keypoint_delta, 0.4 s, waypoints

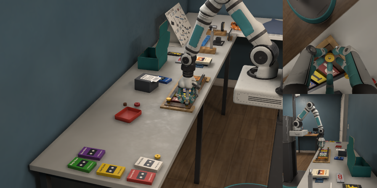R 246 1022 2133, 0 100 0, -92 0 39, 34, tips 0 -25 147, 24 -7 146, 15 20 146, -15 20 147, -24 -8 146. Base. Camera 1078, 0 42 91, 100 1 0

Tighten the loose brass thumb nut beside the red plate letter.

R500500500503501546497501453t500500500i501500500m500501500r500501500l500500500
